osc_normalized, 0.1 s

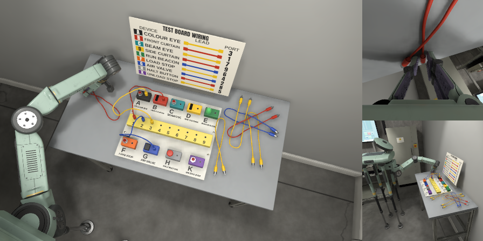R 764 224 884, -32 56 -76, -94 -12 31, 20. Base. Camera 447 -425 2020, 31 15 -94, 43 -90 -1

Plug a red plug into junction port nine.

[0.000, 0.000, 0.000, 0.002, -0.003, 0.000, 0.67, 0.000, 0.000, 0.000]
